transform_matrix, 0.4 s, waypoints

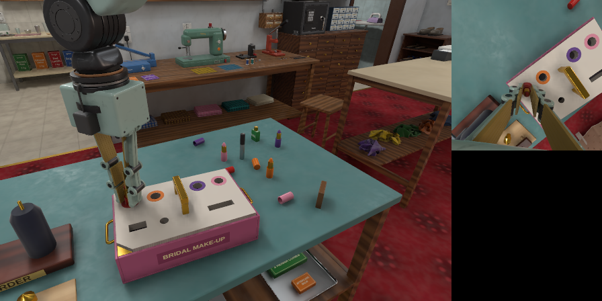R 729 713 107, 0 0 -100, -78 -63 0, 22. Camera 228 739 478, 76 -41 -50, -47 -88 0
matrix: 0.628 -0.778 0.001 0.729 -0.778 -0.628 0.002 0.713 -0.001 -0.002 -1.000 0.107; gripper: 0.022

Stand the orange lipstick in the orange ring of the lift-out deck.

matrix: 0.628 -0.778 0.001 0.729 -0.778 -0.628 0.002 0.713 -0.001 -0.002 -1.000 0.114; gripper: 0.030
